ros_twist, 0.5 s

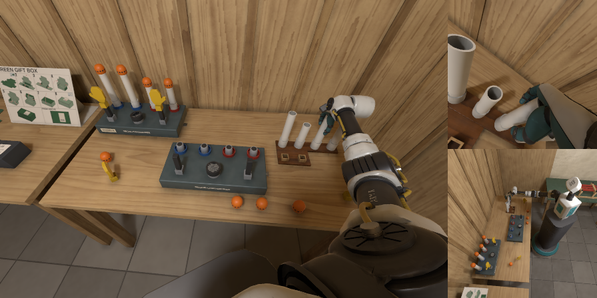R 458 -720 140, 2 -1 -100, 87 -50 3, 50, tips 15 14 124, 21 79 125, 4 79 125, -12 80 122, -27 82 109. Base. Head -25 48. Camera 65 -40 721, 60 -28 -75, -42 -91 0

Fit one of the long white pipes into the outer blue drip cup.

twist: {linear: {x: 0.000, y: 0.000, z: 0.000}, angular: {x: 0.00, y: 0.00, z: 0.00}}
gripper: {position: 0.032}
thumb: {thumb_x: 0.000, thumb_y: 0.013, thumb_z: 0.000}
index: {index_x: 0.000, index_y: -0.016, index_z: 0.000}
middle: {middle_x: 0.000, middle_y: -0.016, middle_z: 0.000}
ring: {ring_x: 0.000, ring_y: -0.016, ring_z: 0.000}
little: {little_x: 0.000, little_y: -0.018, little_z: 0.000}
cmd_vel: {linear: {x: 0.000, y: 0.000}, angular: {z: 0.000}}
head: {pan: 0.00, tilt: 0.00}
